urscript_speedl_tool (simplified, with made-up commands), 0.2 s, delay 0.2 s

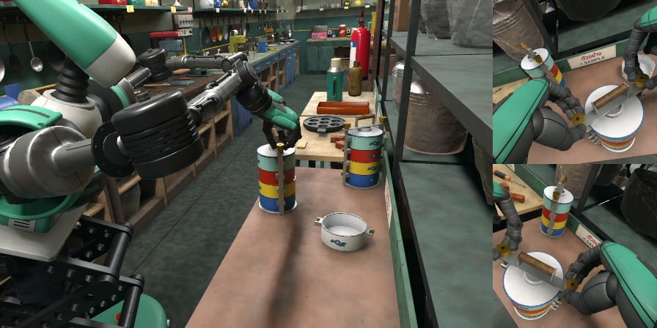R 68 295 839, -5 95 31, 99 0 15, 11, tips 15 33 124, 24 59 125, 6 60 124, -10 40 63, -21 39 57. L 57 297 969, -3 95 -30, -100 -1 7, 12, tips 16 -34 124, 24 -61 125, 6 -60 125, -10 -40 64, -21 -40 57. Base. Camera 507, -2 38 92, 100 6 0

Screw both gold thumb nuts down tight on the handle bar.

right: speedl(in_tool([0.003, -0.003, 0.000, -0.65, -0.02, 1.92]), a=5)
right: rq_move(254)
right: set_thumb([0.000, -0.016, 0.014])
right: set_index([0.002, 0.005, 0.005])
right: set_middle([0.002, 0.009, 0.005])
right: set_ring([0.000, 0.000, -0.013])
right: set_little([-0.005, 0.002, -0.003])
left: speedl(in_tool([-0.003, -0.002, -0.003, -0.42, 0.01, 1.36]), a=5)
left: rq_move(255)
left: set_thumb([0.000, 0.000, 0.000])
left: set_index([0.000, 0.000, 0.000])
left: set_middle([0.000, 0.000, 0.000])
left: set_ring([0.000, 0.001, -0.008])
left: set_little([-0.002, 0.000, -0.008])
set_base([0.000, 0.000, 0.00])
